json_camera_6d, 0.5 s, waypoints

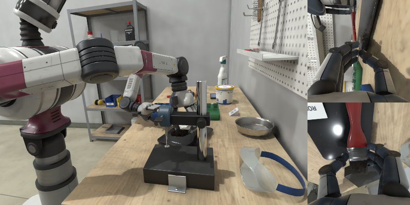R 123 98 753, 17 98 10, 81 -8 -59, 45, tips 0 -34 145, 23 29 147, 0 29 147, -23 28 146. L 52 74 943, 83 26 -49, -10 94 33, 0, tips 0 8 144, 23 -6 146, 0 -6 146, -23 -6 146. Camera 387, -7 -96 -27
{"right": {"position": [0.123, 0.098, 0.753], "rotation": [0.569, -0.179, 0.803, 0.806, -0.077, -0.587], "gripper": 0.045, "thumb": [0.000, -0.034, 0.145], "index": [0.023, 0.029, 0.147], "middle": [0.000, 0.029, 0.147], "ring": [-0.023, 0.028, 0.146]}, "left": {"position": [0.052, 0.074, 0.943], "rotation": [-0.549, 0.228, -0.804, -0.100, 0.937, 0.334], "gripper": 0.000, "thumb": [0.000, 0.008, 0.144], "index": [0.023, -0.006, 0.146], "middle": [0.000, -0.006, 0.146], "ring": [-0.023, -0.006, 0.146]}}

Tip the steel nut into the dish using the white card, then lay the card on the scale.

{"right": {"position": [0.128, 0.114, 0.759], "rotation": [0.561, -0.184, 0.807, 0.811, -0.073, -0.580], "gripper": 0.030, "thumb": [0.000, -0.006, 0.135], "index": [0.023, 0.013, 0.143], "middle": [0.000, 0.012, 0.142], "ring": [-0.023, 0.013, 0.141]}, "left": {"position": [0.053, 0.076, 0.943], "rotation": [-0.546, 0.233, -0.804, -0.149, 0.918, 0.367], "gripper": 0.000, "thumb": [0.000, -0.012, 0.133], "index": [0.023, 0.006, 0.140], "middle": [0.000, 0.011, 0.137], "ring": [-0.023, 0.005, 0.141]}}
